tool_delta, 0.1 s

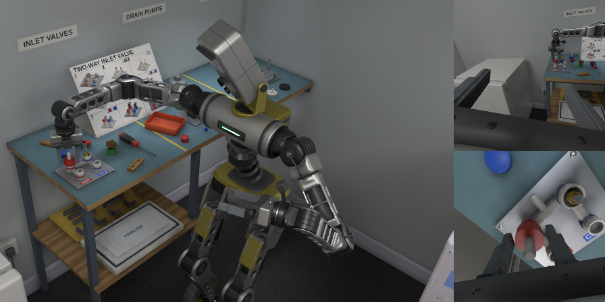R -489 1098 1472, 0 100 0, 95 0 31, 48. L 84 851 1008, -92 7 40, 39 34 86, 110. Base. Camera 1154, 5 57 82, 100 -8 0

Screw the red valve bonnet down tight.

R500500500500500441500 L500500500 B500500500
